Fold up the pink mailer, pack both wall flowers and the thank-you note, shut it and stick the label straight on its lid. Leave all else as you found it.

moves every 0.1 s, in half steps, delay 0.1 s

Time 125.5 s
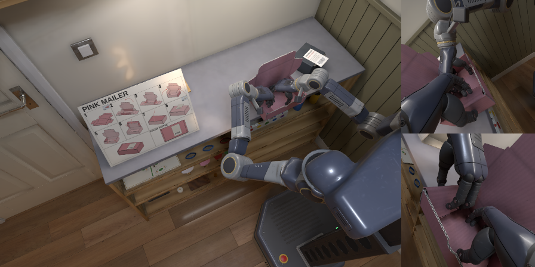C561 R585775443499600501417499556062t515508624i524585625m506585625r490541565l478540558e668753390 L564768428506600503411507455037t515481624i523429625m506427625r490460566l479461559e526733343

L499510502495500513500t500492499i500503499m500503499l500500498
L498502499t500494499i500504499m500504499r500500498
L498500499499500502500
L497500498t500494499i499505500m500503500
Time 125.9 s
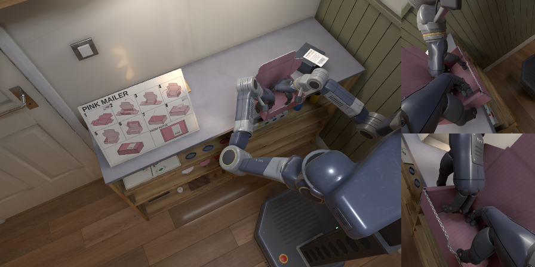C561 R585775443499600501417499556062t515508624i524585625m506585625r490541565l478540558e668753390 L564771428494600497410494456030t515475624i524430625m506429625r490460564l478461558e525729347

L497498498t501493499i499506499m500503499r500499499l501499499
Lt501493499i499507499m500504499
L496498500499500502500t501492498i499509498m500505499r500499498
Lt501491498m500505499l500500499
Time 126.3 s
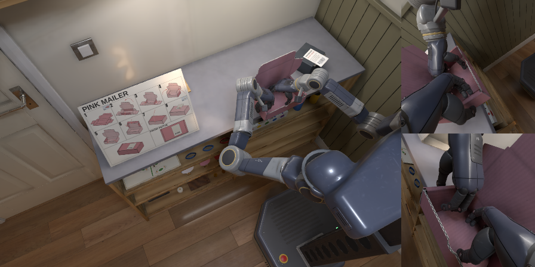C561 R585775443499600501417499556062t515508624i524585625m506585625r490541565l478540558e668753390 L563771427494600497410493456024t515471624i523432625m506432624r490459563l479460557e525729347

L498496499t501490498i499509498m500505499
L497496498t501490497m500505499l500500499
L497496498499500502500t501488497i499510498m500506499
L497496498t501487496i499511497m500507498r500500499l500500499
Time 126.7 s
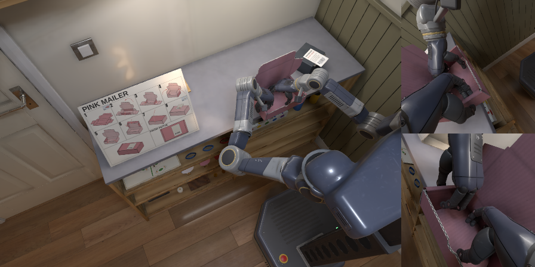C561 R585775443499600501417499556062t515508624i524585625m506585625r490541565l478540558e668754390 L562771427493600496410492456019t515469623i523435625m506434624r490459561l479460556e524729347

L497496498t501486496i499512497m499509497
L497496498499500502500t501485495i499513496m499510496
Lt501484495i499514496r499500499
Lt501483494m500511496l500500499
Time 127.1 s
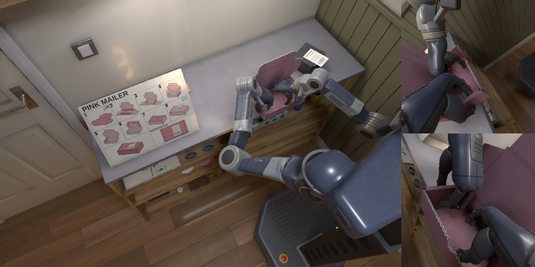C561 R585775443499600501417499556062t515508624i524585625m506585625r490541565l478540558e668753390 L562770427492600496411491456017t515467623i524435625m506434625r490459561l478460555e524729347

Li498515496
Lt502481493i498515495m500512495r500499499
hold
Lt502479492i497516494m499512495r500499499l501499499
